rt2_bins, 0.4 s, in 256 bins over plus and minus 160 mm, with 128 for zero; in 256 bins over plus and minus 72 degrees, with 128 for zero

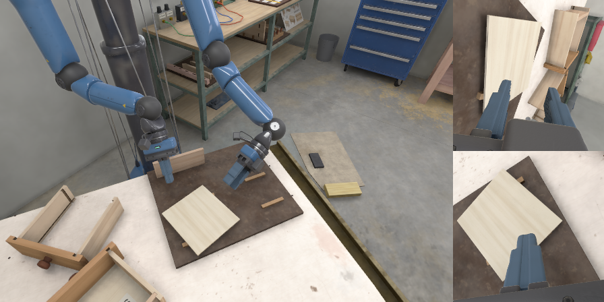R 486 -2 874, 58 -1 -82, -28 -94 -19, 0. L 566 176 853, 28 -82 -50, 16 -47 87, 43. Base. Camera 1039 -53 1511, -65 29 -70, 41 91 0

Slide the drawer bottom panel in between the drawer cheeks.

0 131 169 131 111 123 165 254 128 128 128 128 128 128 138 128 128 128
